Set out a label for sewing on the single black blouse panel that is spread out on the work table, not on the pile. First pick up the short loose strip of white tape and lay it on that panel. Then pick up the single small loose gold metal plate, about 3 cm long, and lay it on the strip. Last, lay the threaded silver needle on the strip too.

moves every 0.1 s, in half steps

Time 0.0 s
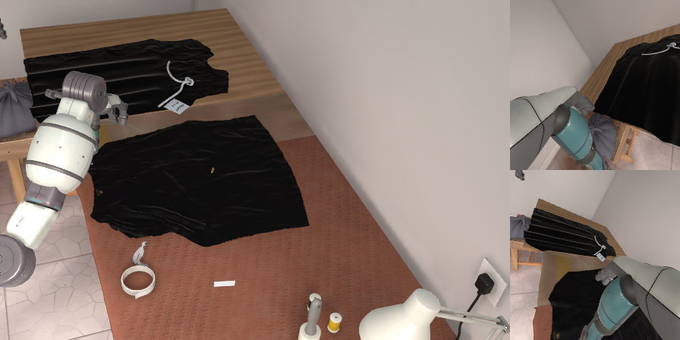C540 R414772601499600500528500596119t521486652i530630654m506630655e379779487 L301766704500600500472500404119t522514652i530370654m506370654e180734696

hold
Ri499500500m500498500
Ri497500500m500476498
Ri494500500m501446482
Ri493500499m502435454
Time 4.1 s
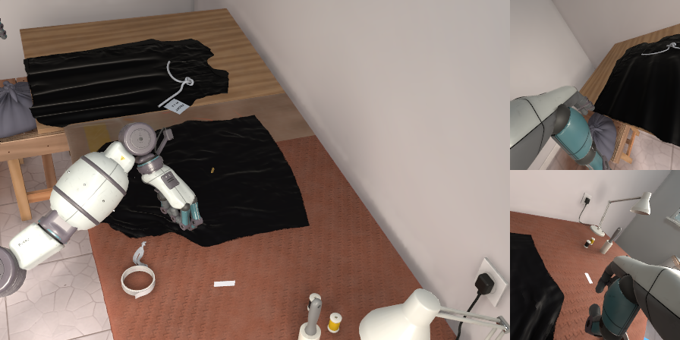C540 R473791535503600499573497432014t524534633i526583635m508554593e374784483 L301766704500600500472500404119t522514652i530370654m506370654e180734696

R536520461498538500500
R536522461500538498500
R534526461500538498500
R534530461499538498500e518488519
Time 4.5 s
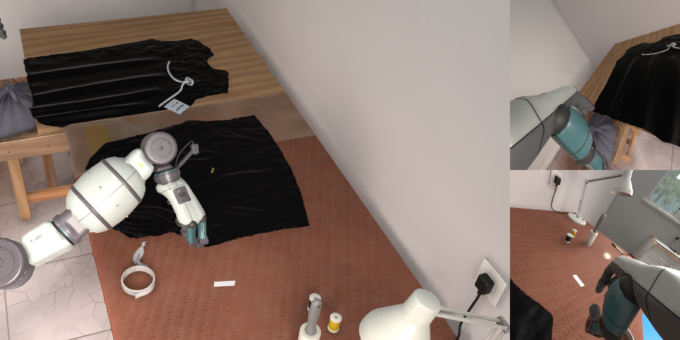C540 R481796527503600499550498414014t524534633i526583635m508554593e378782488 L301766704500600500472500404119t522514652i530370654m506370654e180734696

R536532461499538498500e521478515
R536538461498538500500e522472513
R534540461500536500500e523476518
R534544461500536498500e521484523
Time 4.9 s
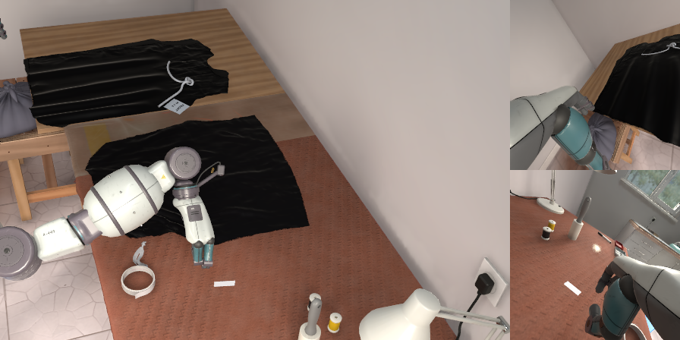C540 R489804518502600498524498403014t524534633i526583635m508554593e383777491 L301766704500600500472500404119t522514652i530370654m506370654e180734696

R536544459499536498500
R533540465499532498500
R525530473499524498500
R514518483500512498500
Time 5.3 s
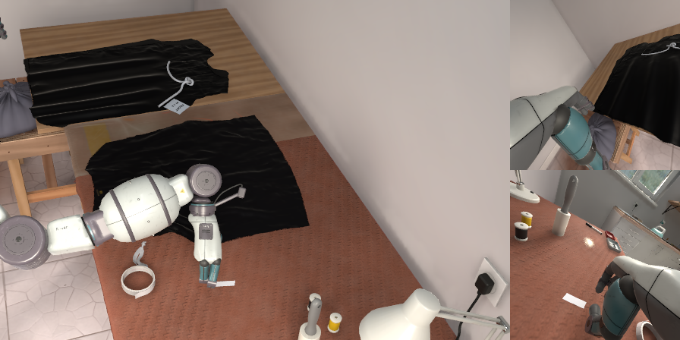C540 R495811512502600497504497400014t524534633i526583635m508554593e387775498 L301766704500600500472500404119t522514652i530370654m506370654e180734696

R506504493500504498500
hold
hold
R501502502
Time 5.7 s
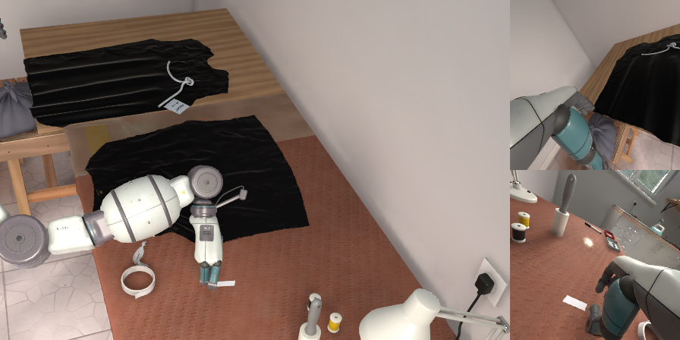C540 R495812511503600497503497400014t524534633i526583635m508554593e387775498 L301766704500600500472500404119t522514652i530370654m506370654e181734696

R514506503
R525510506
R537516511498498500500
R538520511
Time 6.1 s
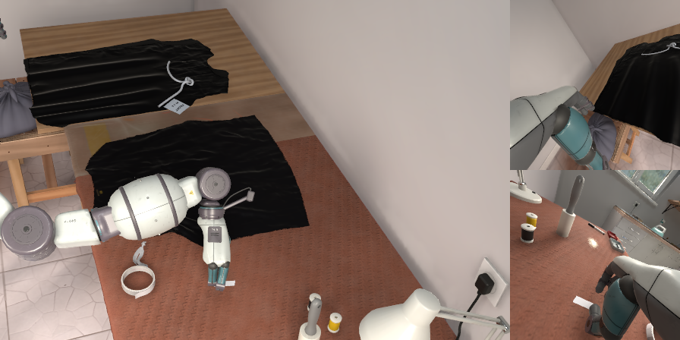C540 R501815513503600496503496400014t524534633i526583635m508554593e390772503 L301766704500600500472500404119t522514652i530370654m506370654e180734696

R529518507
R516516502
hold
hold
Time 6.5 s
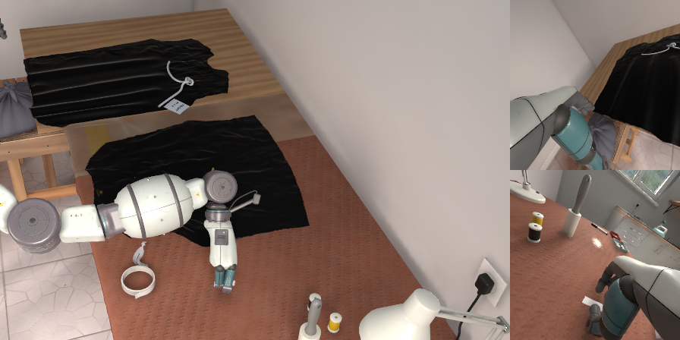C540 R504817513503600496503496400014t524534633i526583635m508554593e393770506 L301766704500600500472500404119t522514652i530370654m506370654e181734696

hold
R500504500
R500508500
R500510500
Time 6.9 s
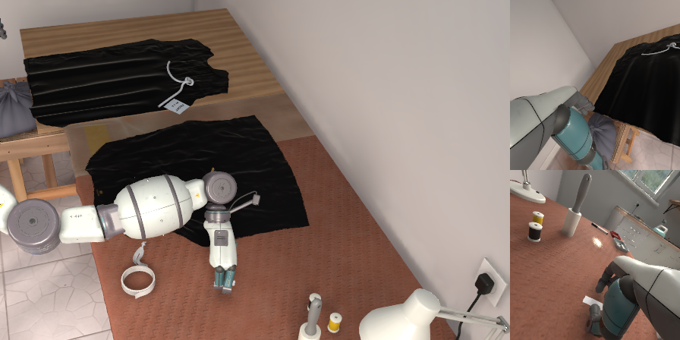C540 R504818513503600497503496400014t524534633i526583635m508554593e393770506 L301766704500600500472500404119t522514652i530370654m506370654e180734696

R502508500
R500508500
R500508500
R500510500
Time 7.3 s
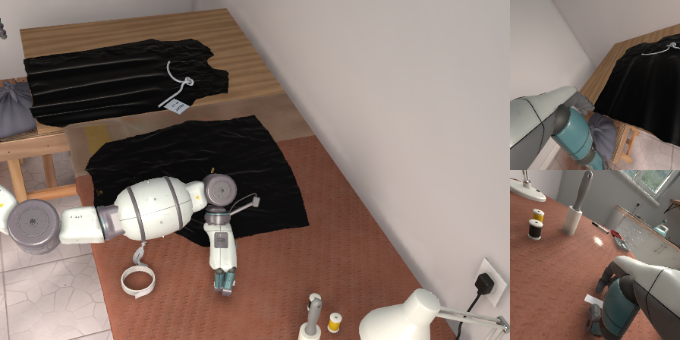C540 R505820513503600497503496400014t524534633i526583635m508554593e392771507 L301766704500600500472500404119t522514652i530370654m506370654e180734696

R500510500
R500510500
R500500500
hold
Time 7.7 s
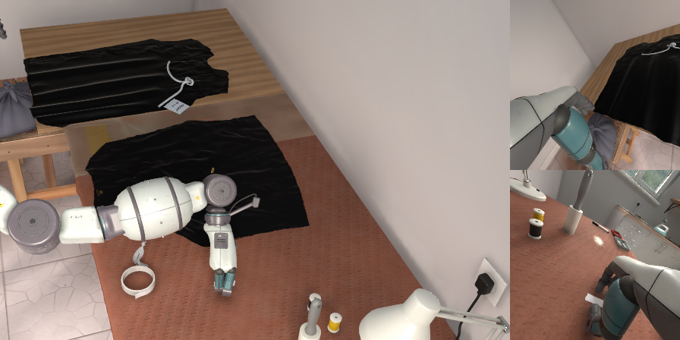C540 R505821514503600497503497400014t524534633i526583635m508554593e392771507 L301766704500600500472500404119t522514652i530370654m506370654e180734696

hold
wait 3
Rt500503500i500498500
Rt500505500i500496500
Ri501496500
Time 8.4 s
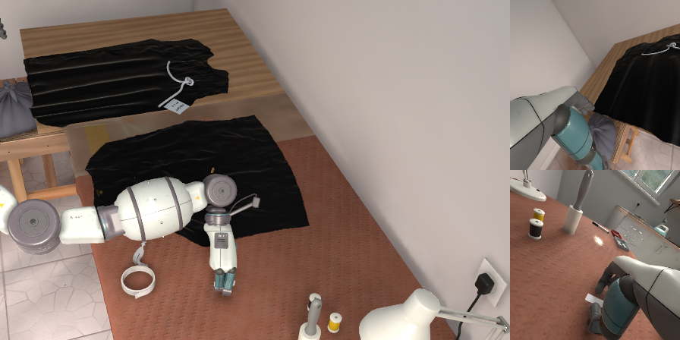C540 R505821514503600497504497400009t524538633i526580635m508554593e392771507 L301766704500600500472500404119t522514652i530370654m506370654e180734696

Ri501496500
Ri501496500
Rt500501500i500497500
Rt500502500
Rt500500499m500500499
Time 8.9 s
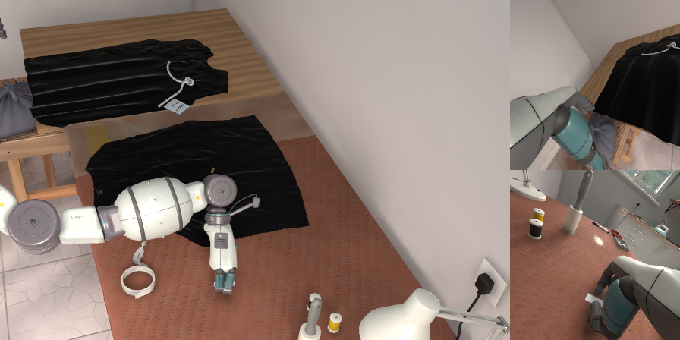C540 R505821514503600497504496400004t524540633i527576635m508554593e392771507 L301766704500600500472500404119t522514652i530370654m506370654e180734696

Rt500501499i500497499m501500496
R500502498t500501499
Rm500500496
R500502500t500501501i500502501m500500503
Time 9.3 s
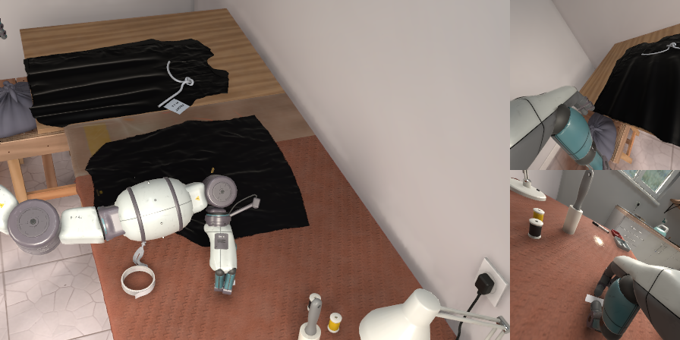C540 R505821513503600497503496400002t525541632i527573634m509554588e392771507 L301766704500600500472500404119t522514652i530370654m506370654e180734696

Rm500500503
R500502500
Rm500500502
Rt499500501
hold
Rt499499501
hold
Rt500501500i500498500
R498504500i500498499m500500499
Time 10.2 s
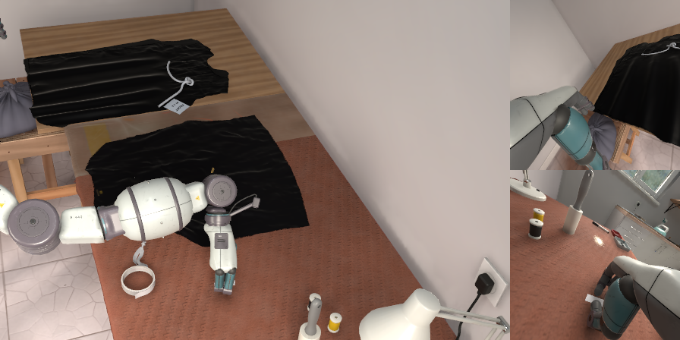C540 R505821513503600497503497400001t524542633i527574635m509554593e392771507 L301766704500600500472500404119t522514652i530370654m506370654e181734696

Rt500503499i500498499m500500496
Ri500498499
Rm500500496
Rm500500496
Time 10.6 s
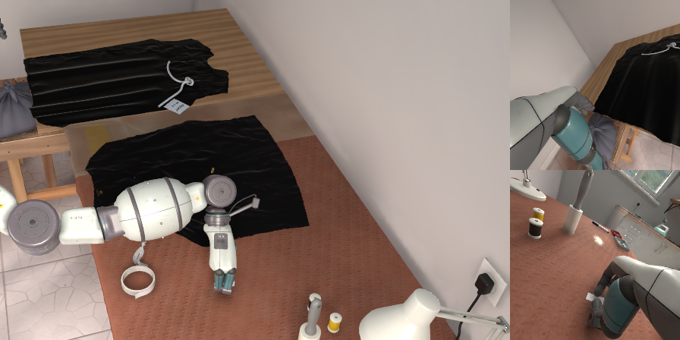C540 R504821513503600497504497400000t524545632i527572634m509554588e392771507 L301766704500600500472500404119t522514652i530370654m506370654e181734696

Rt500501500m500500496
Ri500499500m500500496
Rm500501497
Rt500501500
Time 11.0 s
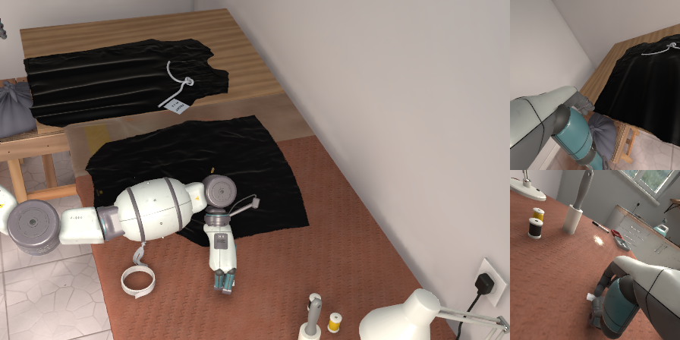C540 R504821513503600497503497400000t524545632i527572634m509555583e392771507 L301766704500600500472500404119t522514652i530370654m506370654e181734696

Ri500499500
Rt500501500
hold
Rt500501500i500499500
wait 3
R500496500
R500492500m500500501
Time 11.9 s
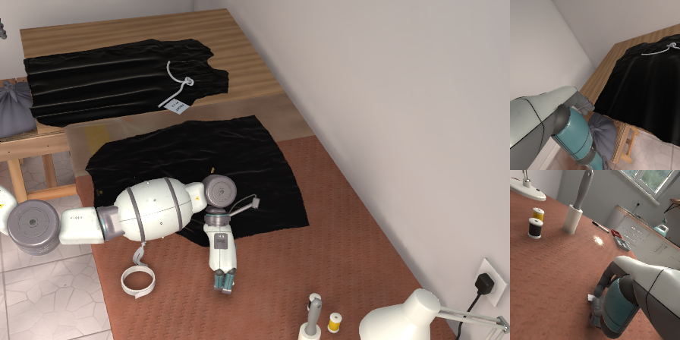C540 R504821513503600497503496400000t524546632i527571634m509555583e392771507 L301766704500600500472500404119t522514652i530370654m506370654e181734696

R502486500m500499502
R502482500t500500501i500501501m500499503
R500480500m500500503
R500484500m500500503
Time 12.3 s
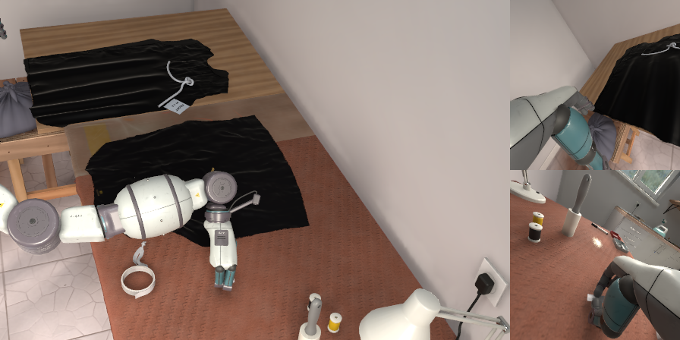C540 R504817513503600497504496400000t524546633i527571635m509554586e393770506 L301766704500600500472500404119t522514652i530370654m506370654e181734696

R500490500t500498500i500501500m500500507
Rt500498500
hold
hold
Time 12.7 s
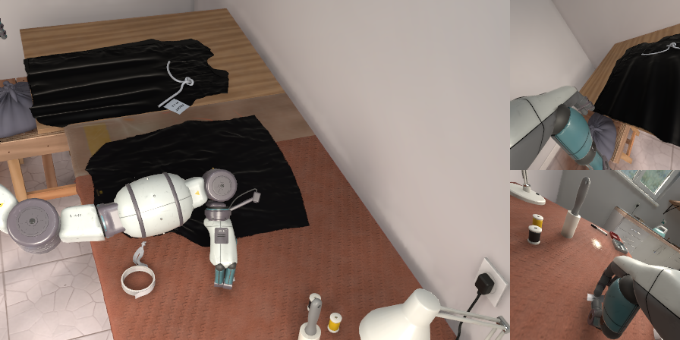C540 R505816513503600497504496400000t524544633i527572635m509554593e393770506 L301766704500600500472500404119t522514652i530370654m506370654e180734696

hold
R497488503500496500500
R491476512500492500500
R479476530500486500500
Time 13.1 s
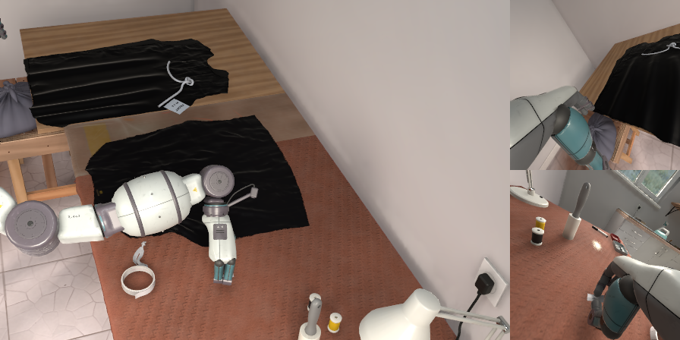C540 R503813515503600497508496400000t524544633i527572635m509554593e392770505 L301766704500600500472500404119t522514652i530370654m506370654e180734696

R464482549500480500500
R452490567500472500500
R444496579500466502500
R440500582500464502500e472530471
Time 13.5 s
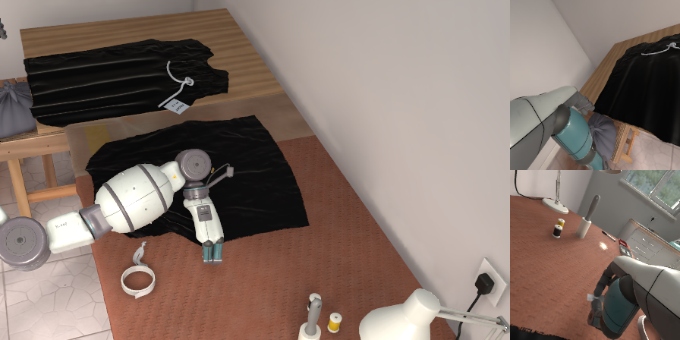C540 R492811530505600497529496404000t524544633i527572635m509554593e387777499 L301766704500600500472500404119t522514652i530370654m506370654e181734696

R440500580501462502500e474524471
R443502577501462502500e477522476
R445502577501462502500e480520481
R447502576501462502500e483516484
